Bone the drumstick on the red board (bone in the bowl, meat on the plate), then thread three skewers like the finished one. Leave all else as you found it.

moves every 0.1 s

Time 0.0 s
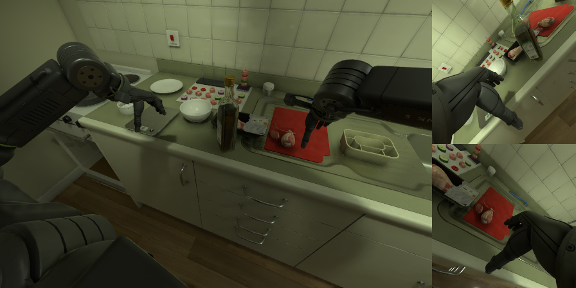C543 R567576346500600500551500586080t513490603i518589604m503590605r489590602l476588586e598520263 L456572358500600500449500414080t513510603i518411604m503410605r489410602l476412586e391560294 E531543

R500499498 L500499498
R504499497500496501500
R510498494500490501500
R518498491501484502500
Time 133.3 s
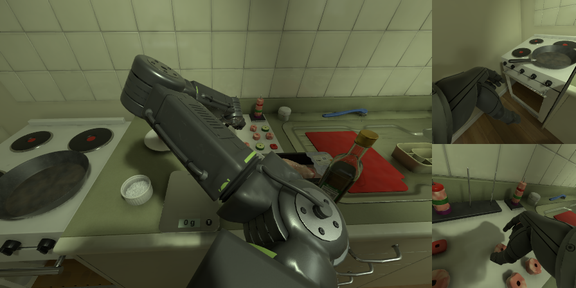C540 R520607410471591529571500570035t512507604i513571606m506537562r491534555l482533550e476530331 L379570224517588544593500463072t513503604i518418605m504418605r489418602l477417589e425551130 E442540

R515511485
hold
hold
hold
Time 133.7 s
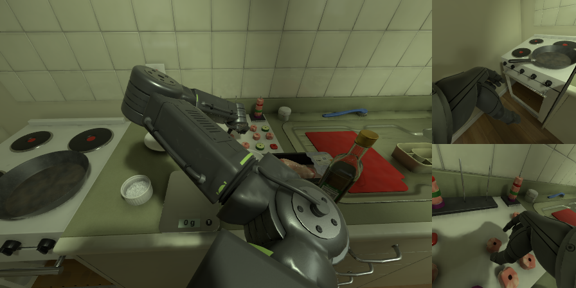C540 R522609407472591529572500570035t512507604i513571606m506537562r491534555l482533550e474534331 L379570224517588544593500463072t513503604i518418605m504418605r489418602l477417589e425551129 E442540

R501500500
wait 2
R499508502t500505500i500496500
R498515503
R497519504t500505500i500496500
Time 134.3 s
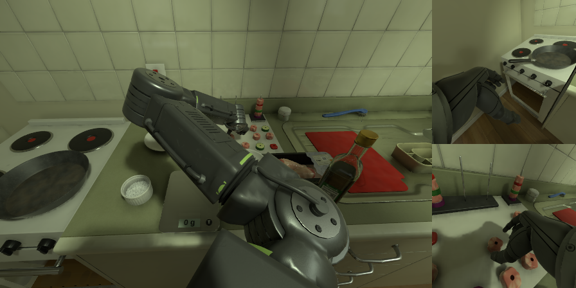C540 R522611408472591529572500570030t513510604i513569606m506537562r491534555l482533550e474536332 L379570224517588544593500463072t513503604i518418605m504418605r489418602l477417589e425551130 E442540

R497518503t500504500i500495500
R499513502t500504500i500495500
R500507501t500504500i500495500
Rt500504500i500494500
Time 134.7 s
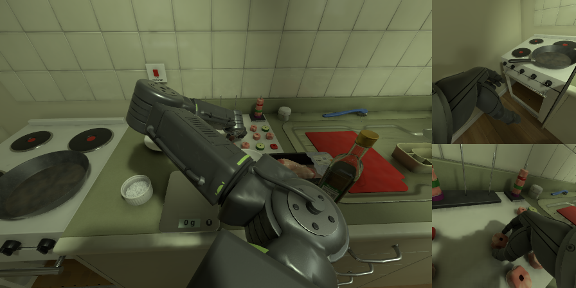C540 R521616408472591529572500570024t513514604i513564606m506537562r491534555l482533550e474541332 L379570224517588544593500463072t513503604i518418605m504418605r489418602l477417589e425551129 E442540

Rt500504500i500494500
R501500499t500504500i500494500
Rt500502500i500496499
Rt500507499i501493498m500500499r500500499l500500499
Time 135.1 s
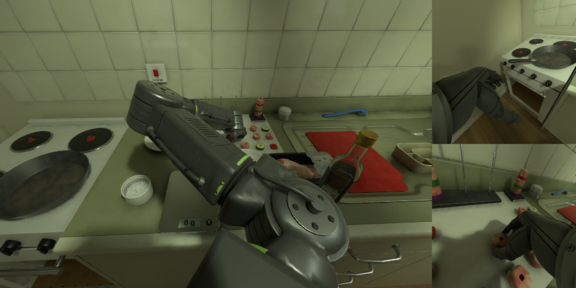C540 R521617408472591529572500570019t513516605i512559606m506537562r491534555l482533550e473541332 L379570224517588544593500463072t513503604i518418605m504418605r489418602l477417589e425551130 E442540

Rt501512498i502489497m500500497r500500497l500500498
Rt501513497i502489497
R501497500t501513497i502488497m500500497l501500498
R500484502i501488497m500500497r500500498l501501498
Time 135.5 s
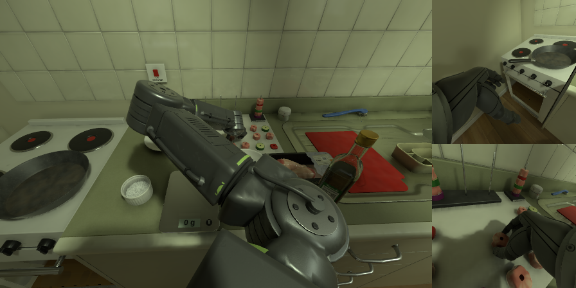C540 R521617408472591529572500570017t513518604i513558605m506537559r491534553l482533548e473541332 L379570224517588544593500463072t513503604i518418605m504418605r489418602l477417589e425551130 E442540

R498468505r500500498e508465497
R491456513t500508499i500491499m500500497r500500498l500500498
R485451522t500505499i500495499r500500498l500500498
R478454532i501494499m500501498r500501498e533446501
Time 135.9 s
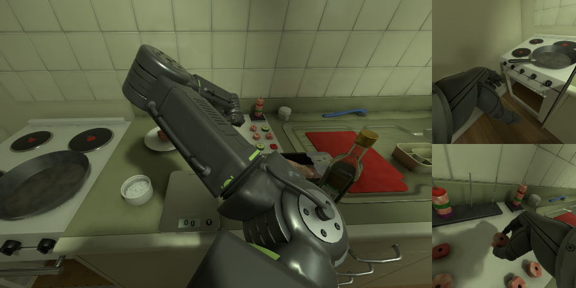C540 R518604412472592528572501570018t513517604i512559606m506537556r492534550l482533545e478527331 L379570224517588544593500463072t513503604i518418605m504418605r489418602l477417589e425551130 E442540

R474456541l500501499e521471502
R471459545m500500501l500501500e501504503
R471461545t501508499i501492498m500500501
R470463544t501509499i501491498m500500499r500501499
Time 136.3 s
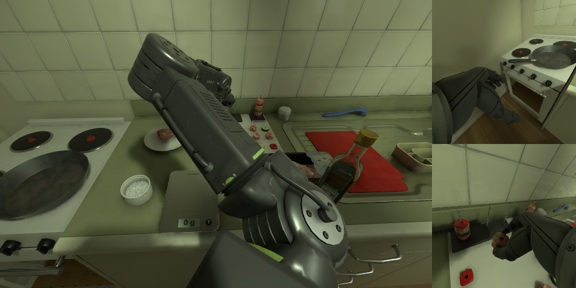C540 R508589427471591529571501570018t513517604i513558605m506537556r492535549l482534545e481523332 L379570224517588544593500463072t513503604i518418605m504418605r489418602l477417589e425551130 E442540

R469466544t501510499i501490498l500501499
R469475546t501512498i501489498m500500498
R469486546t501513497i502488497r500501499
R474499538r500501499l500500499
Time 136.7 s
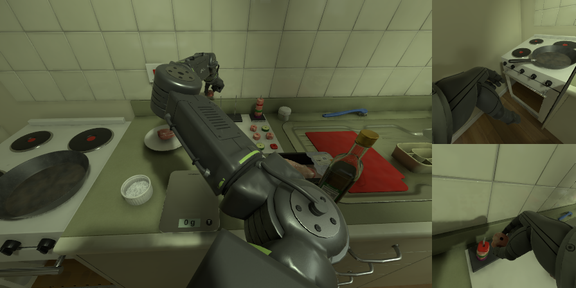C540 R496579445472592528572500570017t513518604i513558606m506537554r492536548l482535544e483536340 L379570224517588544593500463072t513503604i518418605m504418605r489418602l477417589e426551129 E442540

R481507528
R490508515i501488497m500501499r500500499
hold
hold
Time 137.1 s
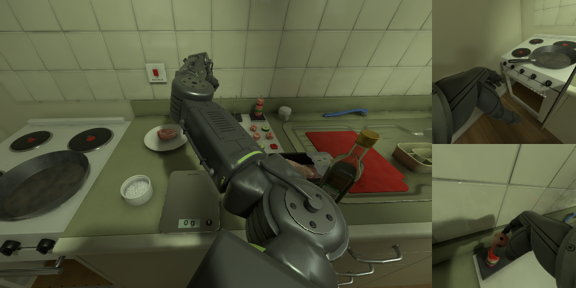C540 R492582451472592528572500570018t513518604i513558605m506538553r492536547l481535543e490543345 L379570224517588544593500463072t513503604i518418605m504418605r489418602l477417589e425551129 E442540

Rt501510498i501490497
hold
hold
R501500499
R500501498
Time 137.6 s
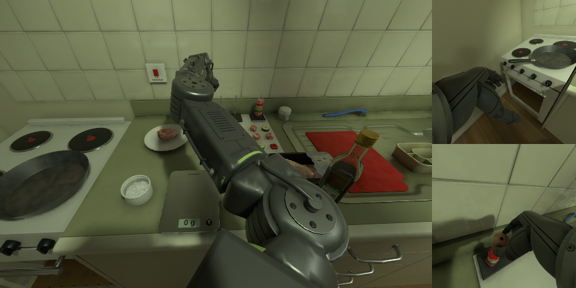C540 R492582451472591529572500570018t513518604i513558605m506538553r492536547l481535543e490543345 L379570224517588544593500463072t513503604i518418605m504418605r489418602l477417589e425551129 E442540

R500504497t501511498i502489498
R500508498
R501516498t501512498e498506499
R501523499i501488497e499511501
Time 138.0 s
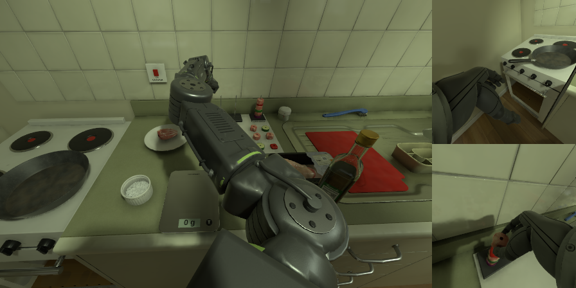C540 R491584450472591529572500570018t513518604i513558606m506538553r492536547l481535543e489544345 L379570224517588544593500463072t513503604i518418605m504418605r489418602l477417589e425551129 E442540

R501527499e499513500
R501525499e500513501
R501517499
hold
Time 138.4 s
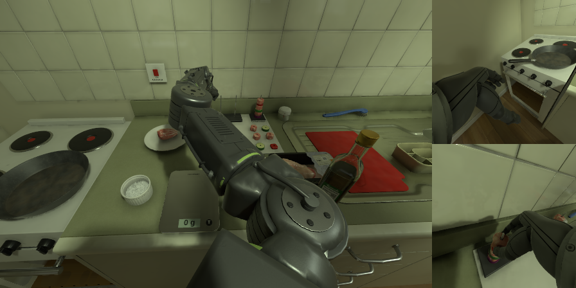C540 R491593450472591529572500570018t513518604i513558605m506538553r492536547l481535543e489548345 L379570224517588544593500463072t513503604i518418605m504418605r489418602l477417589e426551129 E442540

hold
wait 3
R501500499t501506499i501494499
Rt499500500i500499500
Rt500499500i500501500
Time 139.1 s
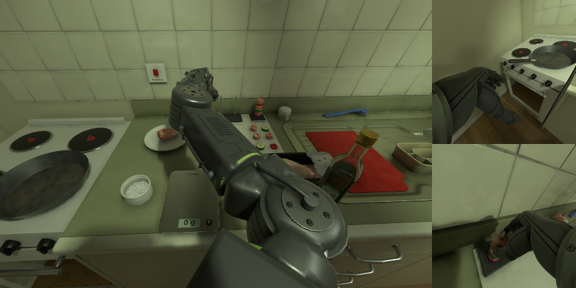C540 R491594450472591529572500570019t513517605i513559606m506538553r492536547l481535543e489548345 L379570224517588544593500463072t513503604i518418605m504418605r489418602l477417589e425551129 E442540

R503498497t500499500i500502500
R509496490t500498500i500502500
R516494479t500498500i500502500
R517494464t500492500i500509500m500499504r500498502l500499503
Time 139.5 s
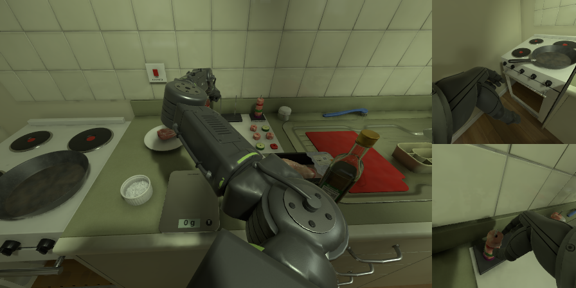C540 R495593446471591529571500570023t512515605i513562606m506538553r492536547l481535543e486545343 L379570224517588544593500463072t513503604i518418605m504418605r489418602l477417589e425551129 E442540

R514497450t500490500i500511500m500500505r500497503
R507504441t500493500m500500505r500499505l501498505e469460462
R501511437t500496500m500500505r500500504l500500503
R498517437r500500503
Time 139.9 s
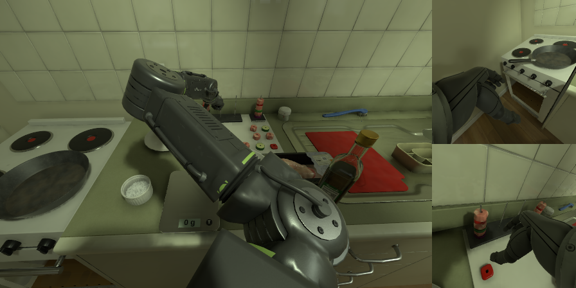C540 R497595427471591530571500570036t512506605i512572606m506538559r492534552l482533548e475532331 L379570224517588544593500463072t513503604i518418605m504418605r489418602l477417589e426551130 E442540

R497520438m500499504l500500501
R496521438r500500502
R496521437r500500503l501499502
R497522437r500500502e475501462
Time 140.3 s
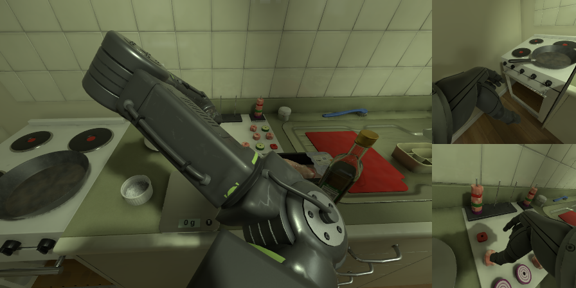C540 R494602406471591529572500570036t512506605i513572606m506537562r492534555l482533549e471521320 L379570224517588544593500463072t513503604i518418605m504418605r489418602l477417589e425551129 E442540

R497522439e469514459
R498521451e476515468
R499519465e484515479
R500514482
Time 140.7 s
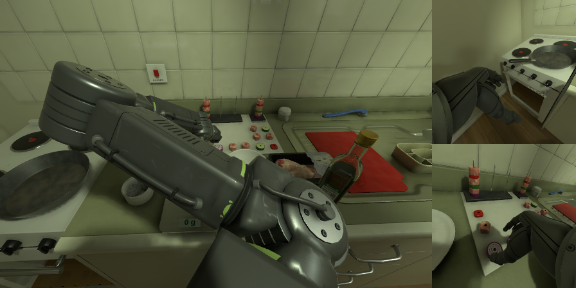C540 R494608391472591529572500570036t512506605i513572606m506537562r492534555l482533550e462527308 L379570224517588544593500463072t513503604i518418605m504418605r489418602l477417589e426551130 E442540

R501508493
hold
R501500500
hold
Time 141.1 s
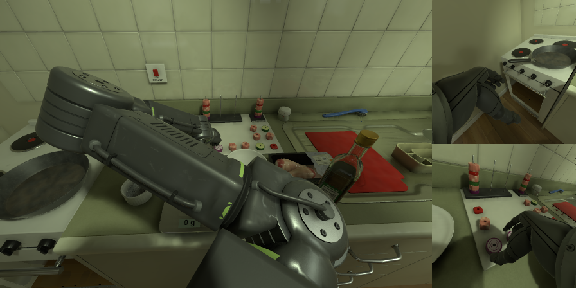C540 R494610389472591529572500570036t512506605i513572606m506537562r492534555l482533550e461528306 L379570224517588544593500463072t513503604i518418605m504418605r489418602l477417589e426551130 E442540

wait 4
R501500501
hold
hold
hold
R500508502t500504500i500497500e500504504
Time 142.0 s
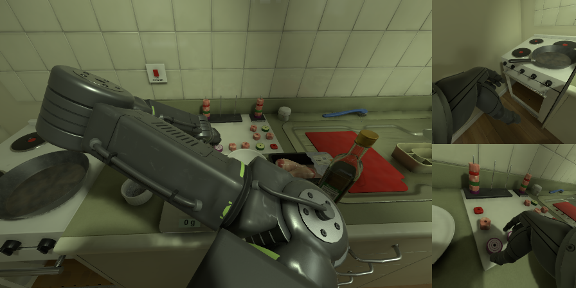C540 R493610389472591529572500570036t512506605i513572606m506537562r492534555l482533550e461528307 L379570224517588544593500463072t513503604i518418605m504418605r489418602l477417589e426551130 E442540

R498516503e500509508
R498520504t500504500e500512510
R498518504t500504500i500497500
R499513503t500504500i500496500
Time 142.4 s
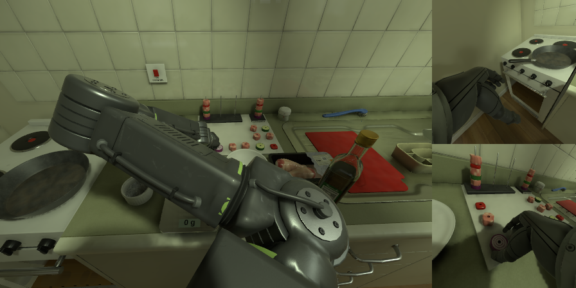C540 R492616390472591529572500570029t513511605i513568606m506537562r492534555l482533550e461531309 L379570224517588544593500463072t513503604i518418605m504418605r489418602l477417589e426551130 E442540

R500507501t500504500
Rt500504500i500495500e502499503
Rt500504500i500494500
Rt500504500i500494500
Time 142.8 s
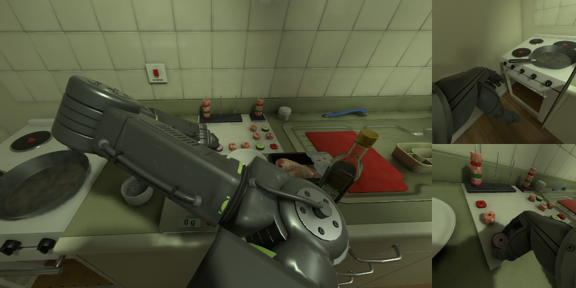C540 R492617391472591529572500570023t513514605i513564606m506537562r492534555l482533550e461532310 L379570224517588544593500463072t513503604i518418605m504418605r489418602l477417589e426551130 E442540

Rt500501500i500498500e503494503
Rt500505499i501494499m500500499
Rt500510498i501490497m500500497r500500498l500500498
Rt501513498i502487497l501500498e503496503
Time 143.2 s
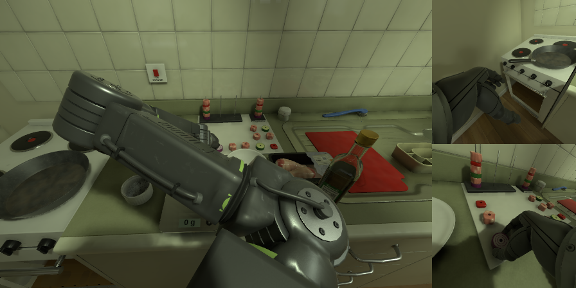C540 R492617390472591529572500570021t513515604i513561605m506537561r492534554l482533549e462531311 L379570224517588544593500463072t513503604i518418605m504418605r489418602l477417589e426551130 E442540

R501497501i501489498m500500497r500500497
R502484502t501513498i501488498m500500497l501500498e511477504
R504469506r500500498e521460506
R507457517m500500497r500500498l500500498e534449514
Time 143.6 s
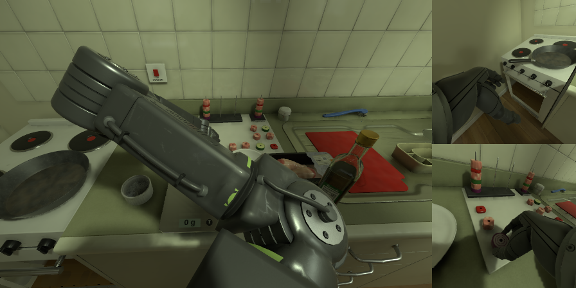C540 R493611392472591529572500570020t513516605i512560605m506537557r492534552l483533547e465524312 L379570224517588544593500463072t513503604i518418605m504418605r489418602l477417589e426551130 E442540

R511455530e544450521
R515459543m500500497r500500498l500500498
R517465551
R518469555m500500498r500500498l500501498
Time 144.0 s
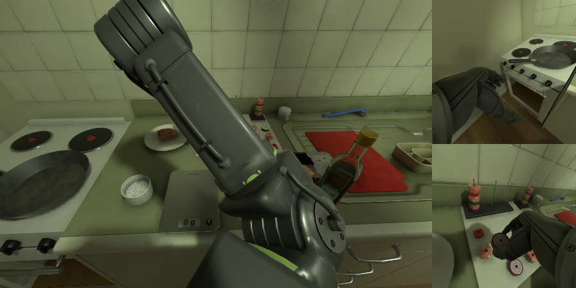C540 R497597407472592528571501570020t513516605i512560605m506537554r492533550l482533545e481508321 L379570224517588544593500463072t513503604i518418605m504418605r489418602l477417589e425551130 E442540

R518470556
R518470556
R518470556m500501499r499501499l500501499
R518470556
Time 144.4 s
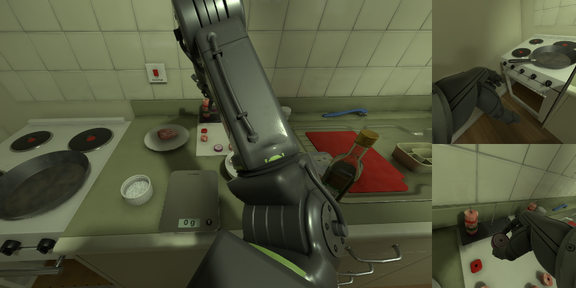C540 R502587426472592528571501570020t513516605i512560605m506537553r492534548l482534543e502505333 L379570224517588544593500463072t513503604i518418605m504418605r489418602l477417589e425551130 E442540

R518472556
R519480558e532532533
R518489557r500501499e520545534
R515500547e507547529
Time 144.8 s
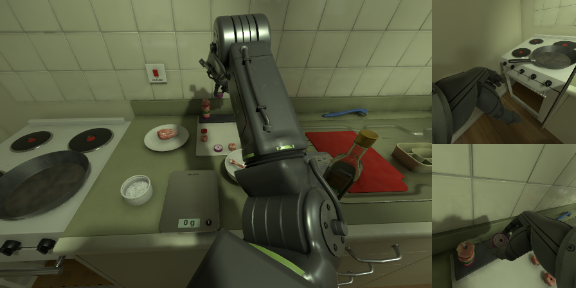C540 R508581444472592528572501570020t513516605i512560605m506538553r491535548l482535543e515514345 L379570224517588544593500463072t513503604i518418605m504418605r489418602l477417589e425551130 E442540

R511507533e500542521
R506506518e496527512
R502503507e496514505
Re497505502
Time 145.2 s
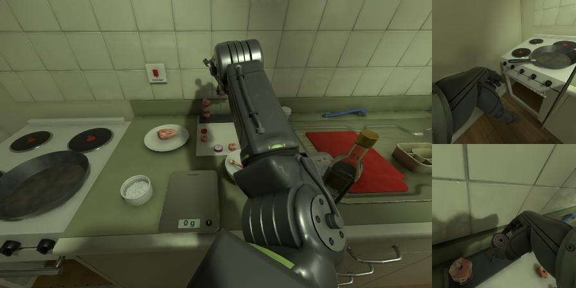C540 R511583453472592528572501570020t513516605i512560605m506538553r491535547l482535543e515525350 L379570224517588544593500463072t513503604i518418605m504418605r489418602l477417589e425551129 E442540

hold
hold
hold
hold
R500499498
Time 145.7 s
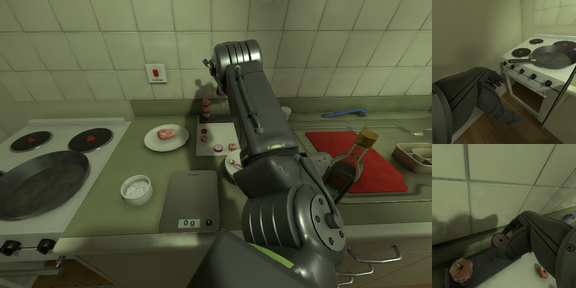C540 R510583453472591529572500570020t513516605i512560605m506538553r491535547l482535543e515525350 L379570224517588544593500463072t513503604i518418605m504418605r489418602l477417589e425551129 E442540

R500499497
Rt500513497r500501500
hold
hold
